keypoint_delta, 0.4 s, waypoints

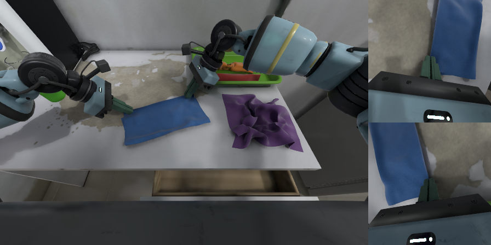R 15 354 353, -48 86 -15, -29 1 96, 2. L -191 355 279, 53 83 17, 30 0 -95, 2. Base. Head 0 57. Camera 496, 0 84 54, 100 0 0

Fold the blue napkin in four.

R504470487497495492494496500 L505472494495504492493504500 E499499
